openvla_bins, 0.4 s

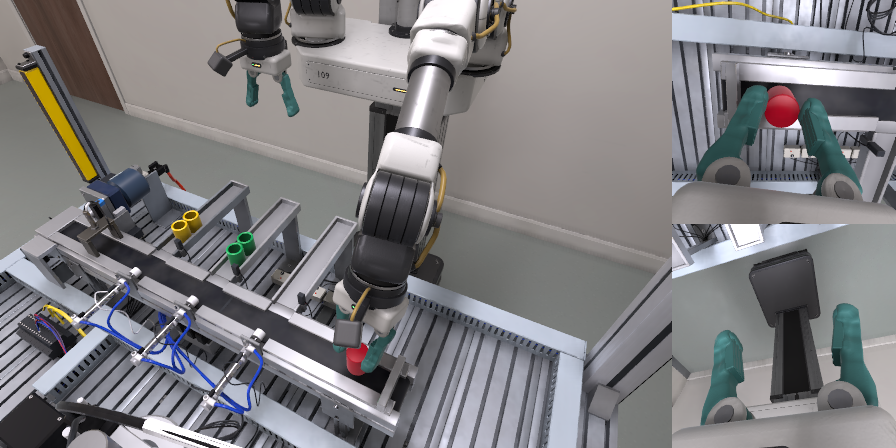R -113 -212 694, 3 72 69, -88 -31 36, 72. L 25 152 478, -17 86 47, -79 -41 46, 26. Camera 1468, -3 -72 -69

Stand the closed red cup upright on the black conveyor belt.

128 128 128 128 128 128 255 135 135 133 128 128 128 57
